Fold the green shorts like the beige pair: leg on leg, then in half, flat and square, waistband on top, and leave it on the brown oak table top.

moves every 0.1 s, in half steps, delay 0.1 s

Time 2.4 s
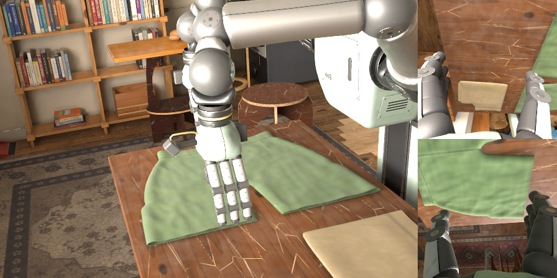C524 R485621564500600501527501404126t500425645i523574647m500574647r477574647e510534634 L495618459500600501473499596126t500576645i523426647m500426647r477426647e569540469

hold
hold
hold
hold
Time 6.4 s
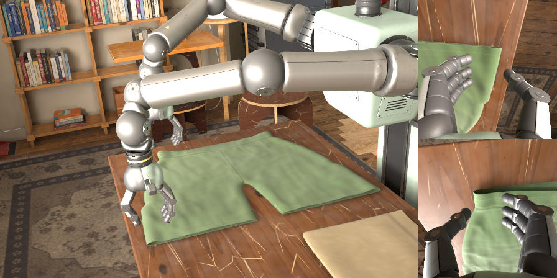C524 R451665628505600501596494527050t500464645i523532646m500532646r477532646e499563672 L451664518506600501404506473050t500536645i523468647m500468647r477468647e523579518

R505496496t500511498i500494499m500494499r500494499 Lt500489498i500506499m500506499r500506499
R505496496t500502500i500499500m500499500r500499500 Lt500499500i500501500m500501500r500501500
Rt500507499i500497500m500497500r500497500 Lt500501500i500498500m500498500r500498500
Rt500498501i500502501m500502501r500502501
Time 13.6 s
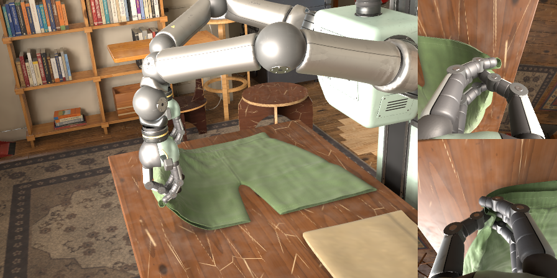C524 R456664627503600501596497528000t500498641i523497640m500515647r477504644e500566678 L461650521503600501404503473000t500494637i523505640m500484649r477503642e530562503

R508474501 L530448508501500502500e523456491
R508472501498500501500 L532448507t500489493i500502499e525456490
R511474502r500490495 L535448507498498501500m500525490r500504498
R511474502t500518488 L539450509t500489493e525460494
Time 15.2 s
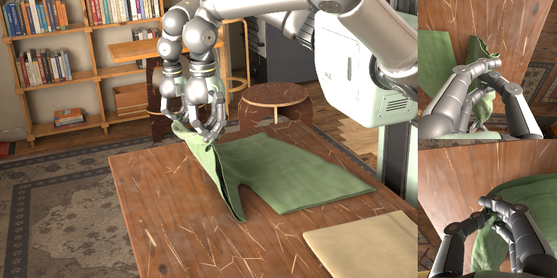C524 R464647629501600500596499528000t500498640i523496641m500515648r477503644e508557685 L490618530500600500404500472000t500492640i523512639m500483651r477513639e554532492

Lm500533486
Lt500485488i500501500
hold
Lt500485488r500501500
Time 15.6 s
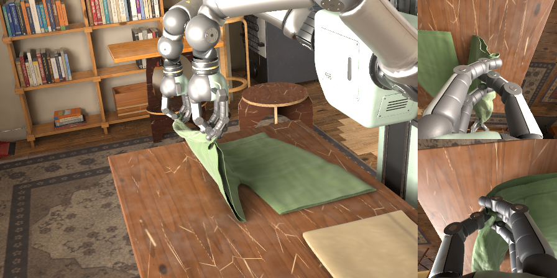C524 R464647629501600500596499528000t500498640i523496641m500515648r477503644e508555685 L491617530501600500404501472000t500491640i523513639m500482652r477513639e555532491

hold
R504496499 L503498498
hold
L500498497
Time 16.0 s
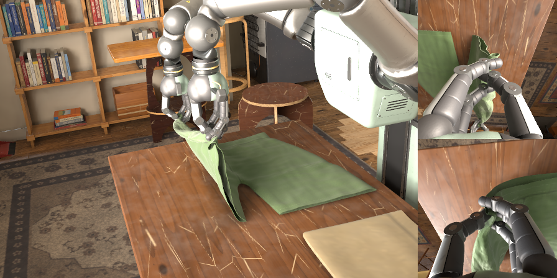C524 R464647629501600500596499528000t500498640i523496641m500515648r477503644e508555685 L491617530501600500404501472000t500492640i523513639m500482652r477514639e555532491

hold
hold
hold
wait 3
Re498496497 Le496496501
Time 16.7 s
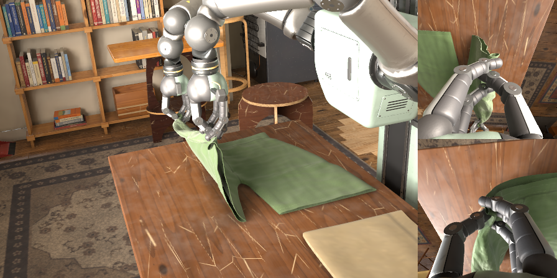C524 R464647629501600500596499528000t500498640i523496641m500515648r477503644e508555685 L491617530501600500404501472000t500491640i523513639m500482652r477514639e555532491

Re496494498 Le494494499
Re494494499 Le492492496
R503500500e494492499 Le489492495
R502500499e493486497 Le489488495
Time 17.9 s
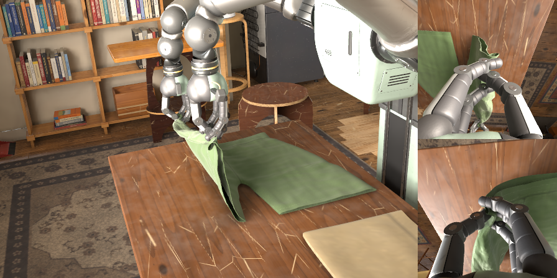C524 R464647629501600500596499528000t500498640i523496641m500515648r477503644e505546684 L491617530501600500404501472000t500492640i523513639m500482652r477514639e550523488

Re490480493 Le485484496
R503498500e490480493 Le485482496
Re490480493 Le484482499
Re490480493 Le484482499
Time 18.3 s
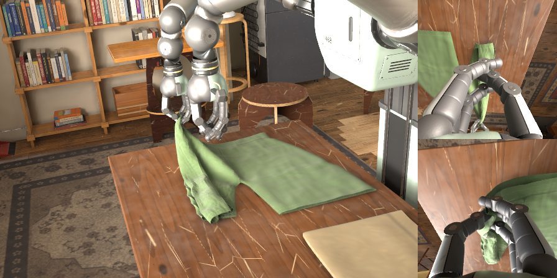C524 R464647629501600500596499528000t500499640i523496641m500516648r477501643e503542683 L491617530501600500404501472000t500490639i523513639m500482652r477514639e547519487

R502498499500500503500t500518489e489480491 Lt500516506i500483507m500514494r500482507e484484499
Re490480490 Le484482499
Re489480488 L503500498i500486506r500485506e486484501
Rt500518488i500498499m500477491e489482488 Le486484501
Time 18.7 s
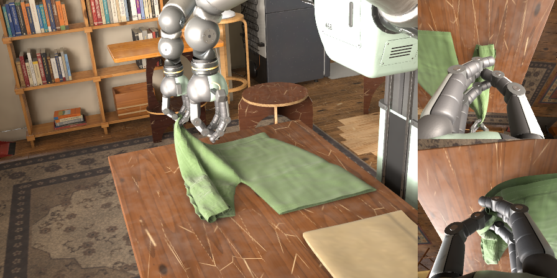C524 R464647629500600500596500528000t500500640i523496641m500516648r477500643e501537682 L491617530501600500404501472000t500500642i523500645m500488650r477500645e544514486

Re490484490 Le486484501
Re489482488 Lm500506498e486484501
Re491482487 Le486484501
R503496500r500494497e492486489 L502496499t500498499m500505498e488488501
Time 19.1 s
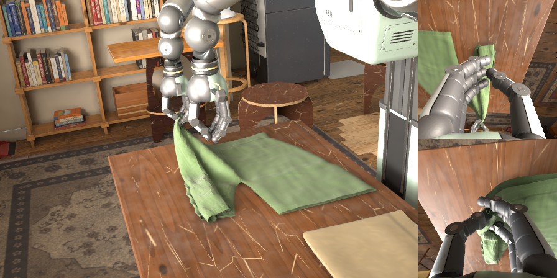C524 R464647629500600500596500528000t500500640i523494640m500516648r477499642e499533680 L491617530501600500404501472000t500507645i523497647m500492648r477496647e542510486

Re493490490 Lt500497499i500501500r500501500e491492501
Re494494492 Lm500505498e494494502
hold
Re495496494 Le497498502
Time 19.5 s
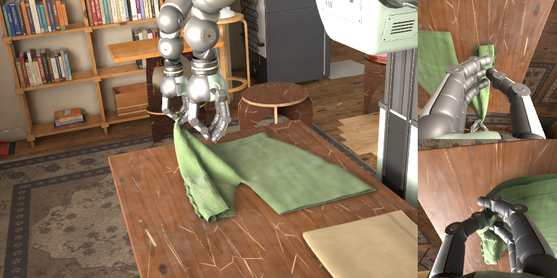C524 R464647630500600500596500528000t500500640i523494640m500516648r477499642e498530679 L491617530501600500404501472000t500506645i523497647m500492648r477497647e540508486

Li500499500
hold
Lt500499500m500504499
Lt500499499m500504498
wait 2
Lt500498499i500501499
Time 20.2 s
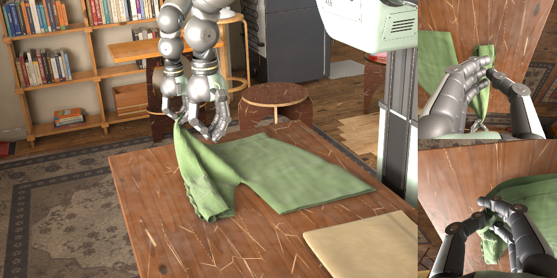C524 R464647629500600500596500528000t500500640i523494640m500516648r477499642e498529679 L491617530501600500404501472000t500506645i523496647m500492648r477497647e540507486

Lt500497499m500505498 B494500500
R502496499 B483500500
B469500500
B457500499
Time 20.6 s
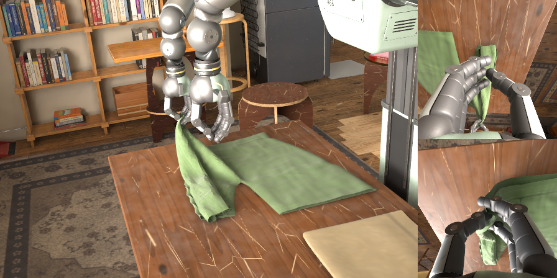C524 R468648630501600500596499528000t500500640i523494640m500516648r477499642e501529680 L494618531501600500404501472000t500506645i523498646m500492648r477497647e543507487

Lt500498499m500504498 B448500499
B441500499
B438500499
B438500499
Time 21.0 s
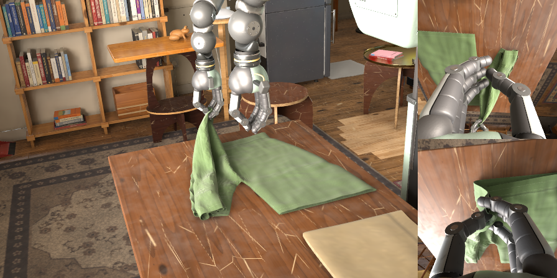C524 R492646638500600500596500528000t500500640i523494640m500516648r477498642e522529686 L518616538500600500404500472000t500506644i523498646m500492648r477497647e563507493

B440500500
L500500497r500500499 B446500500
B455500499
B464500499
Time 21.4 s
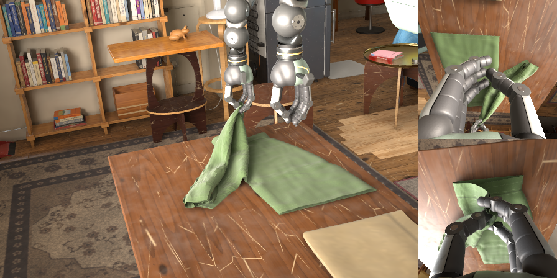C524 R516646645500600500596500528000t500500640i523494640m500516648r477497642e547529693 L542616545500600500404500473000t500506644i523498646m500492648r477498646e588507500

L496502498500500500500 B476500500
B489500500
L499500498
hold
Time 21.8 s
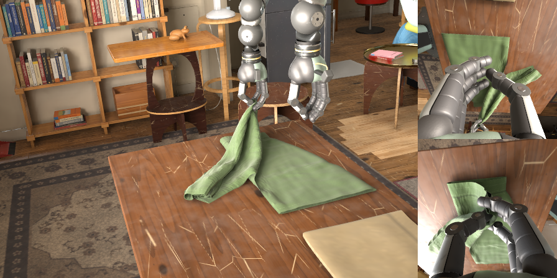C524 R524646647500600500596500528000t500500640i523494640m500516648r477497642e558529696 L550616547500600500404500473000t500506644i523498646m500492648r477497646e598508504

hold
hold
hold
R507494500500500500500 L507496500
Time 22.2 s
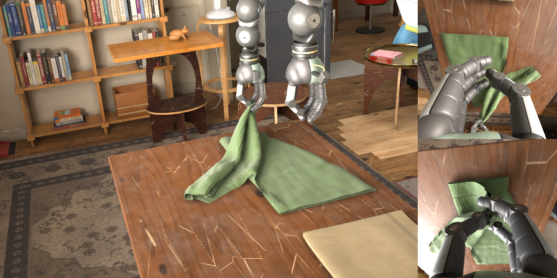C524 R523647647500600500596500528000t500500640i523494640m500516648r477497641e557529696 L549617547500600500404500473000t500506644i523498646m500492648r477497646e598507503

hold
hold
hold
hold
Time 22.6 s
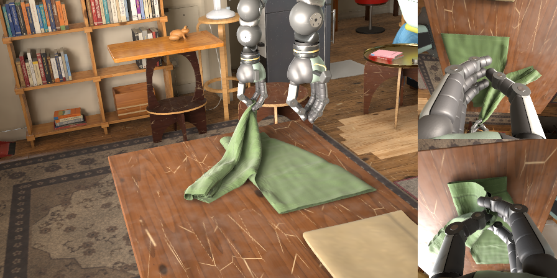C524 R524647647500600500596500528000t500500640i523494640m500516648r477497641e558529696 L550617547500600500404500473000t500506644i523498646m500492648r477497646e598507503

hold
B501500500
B506500500
B515500500
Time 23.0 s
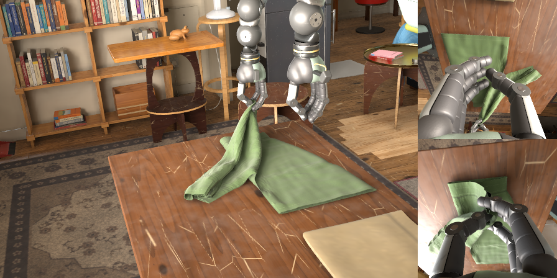C524 R524646647500600500596500528000t500500640i523494640m500516648r477497641e557529696 L550617547500600500404500473000t500506644i523498646m500492648r477497646e598507503

Lt500499498 B524500500
Lm500504498 B532500500
Lt500499499 B540500500
Lm500503499 B545500500
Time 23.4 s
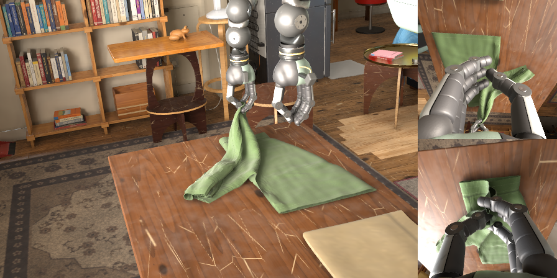C524 R513647644500600500596500528000t500500640i523494640m500516648r477497641e548529693 L539617544500600500404500473000t500506644i523498646m500492647r477497646e589507501

B547500500
B549500500
B548500500
B547500500
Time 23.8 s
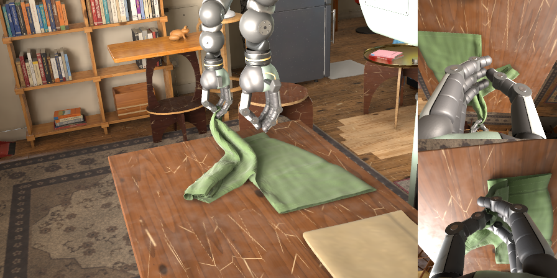C524 R493647638500600500596500528000t500500640i523494640m500516648r477497641e529529688 L518617538500600500404500473000t500507644i523498646m500492647r477497646e570507496

B542500500
B536500500
B528500500
B520500500
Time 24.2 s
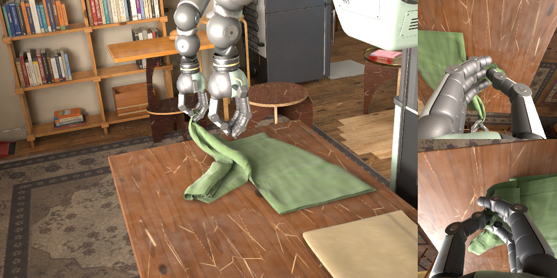C524 R475647633501600500596499528000t500500640i523494640m500516648r477497641e511529683 L501617534501600500404501473000t500507644i523498646m500492647r477497646e552507490

B512500500
hold
Lt500498499m500504498
hold
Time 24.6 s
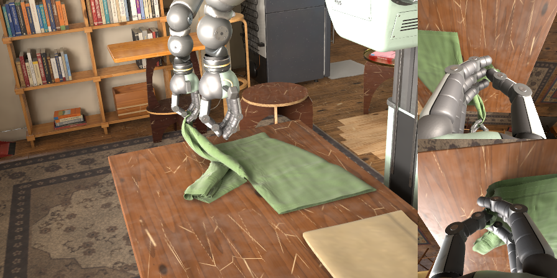C524 R472647632500600500596500527000t500500640i523494640m500516648r477497641e506529682 L498617533500600500404500473000t500507644i523498646m500492647r477497646e547507489

hold
Lm500504499
hold
hold
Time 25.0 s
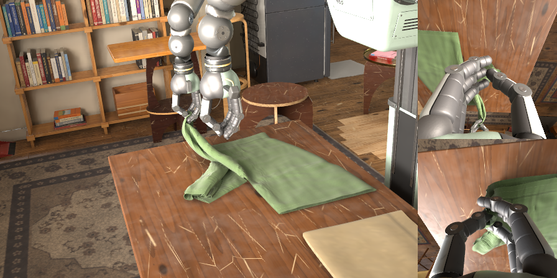C524 R472647632500600500596500528000t500500640i523494640m500516648r477497641e506529682 L498617533500600500404500473000t500506644i523498646m500492647r477497646e547507489

hold
hold
L497510507500498500500m500503499
L489522513500496500500t500501500i500498501m500501499r500498501
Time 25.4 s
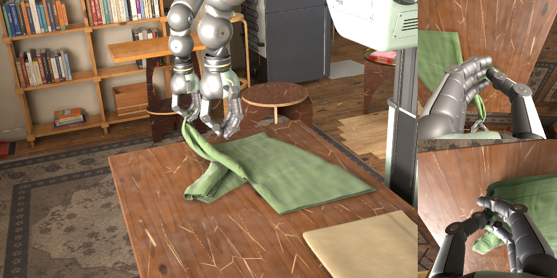C524 R472646632500600500596500528000t500500640i523494640m500516648r477497641e506529682 L498617533500600500404500472000t500506644i523498646m500492648r477497646e547507489

L484530519500496500500t500507501i500493501m500496499r500493501
L482534523500494500500t500505501i500495501m500498499r500495501
L481538526501492502500t500506501i500493501m500496500r500493501
L479540525500492503500t500503500i500497500m500498500r500497500
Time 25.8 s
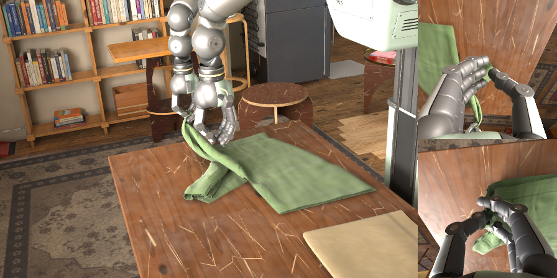C524 R472647632500600500596500528000t500500640i523494640m500516648r477497641e506529682 L494624537501600500405501468003t500511644i523493647m500490647r477492647e542512493

L477544526498492501500t500505500i500494500m500496500r500494500
L477546529500492500500t500502500i500498500m500499500r500498500
L475548530501492502500t500504500i500495500m500496500r500495500
L475550530501492502500t500501500i500498500m500498500r500498500
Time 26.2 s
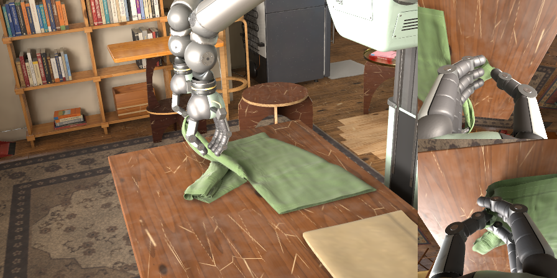C524 R472647632500600500596500528000t500500640i523494640m500516648r477497641e506529682 L488634544501600500407501463010t500515645i523488647m500487647r477488647e536520501

L475550530501492502500t500504500i500495500m500495500r500495500
L475550530501490502500t500502500i500498500m500499500r500498500
L475548530500490503500t500505500i500495500m500496500r500495500
L475546530500492503500t500502500i500498500m500499500r500498500
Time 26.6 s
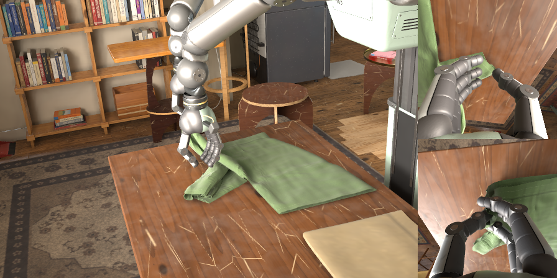C524 R472647632500600500596500528000t500500640i523494640m500516648r477497641e506529682 L482645551501600500410501456016t500518645i523484647m500484647r477484647e532530509

L477544529501494502500t500504500i500495500m500496500r500496500
L478542528500492500500t500502500i500498500m500498500r500499500
L479538525500492500500t500505500i500496500m500495500r500496500e496556550
L482534523500494503500t500502500i500499500m500498500r500498500e501556539
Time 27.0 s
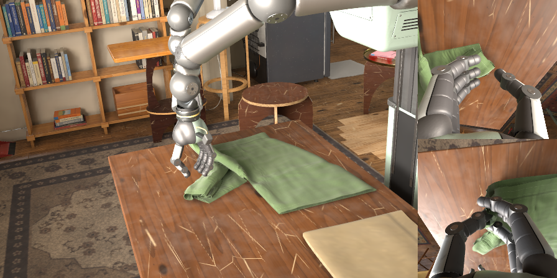C524 R472647632500600500596500528000t500500640i523494640m500516648r477497641e506529682 L476655557501600500413501451023t500521645i523480647m500480647r477481647e529541520

L486530518500496503500t500504500i500496500m500496500r500495500
L491524514501496502500t500507500i500493500m500493500r500493500
L496512508t500510500i500490500m500490500r500490500
Lt500510500i500491500m500491500r500491500
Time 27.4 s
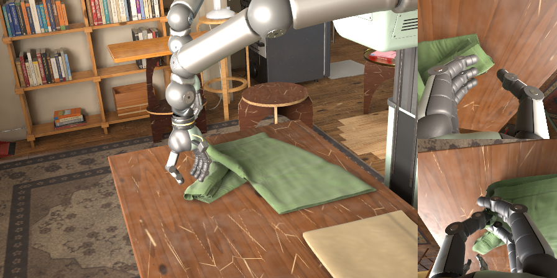C524 R472647632500600500596500528000t500500640i523494640m500516648r477497641e506529682 L473662561500600500415500448034t500527645i523475647m500475647r477475647e529550527

hold
hold
hold
Le500518507
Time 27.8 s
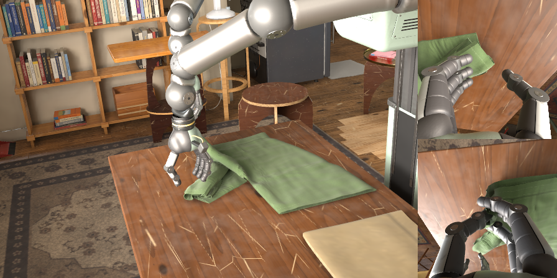C524 R472647632500600500596500528000t500500640i523494640m500516648r477497641e506529682 L473662561500600500415500448049t500534645i523468647m500468647r477467647e529550528

L503498500e504530502
Le504538502
Le507540500
Le507536503
